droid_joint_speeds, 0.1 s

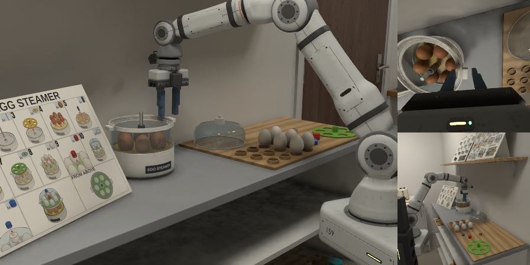R joints 54 31 75 2 74 21, 423 -485 160, 3 1 -100, -96 -26 -3, 38. Torso joints 433. Base. Camera 998 974 477, -41 -88 -24, -91 42 0

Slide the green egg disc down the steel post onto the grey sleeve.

[0.29, -0.25, 0.34, 0.00, -0.09, -0.30, 0.65, 0.000, 0.000, 0.000, 0.00]
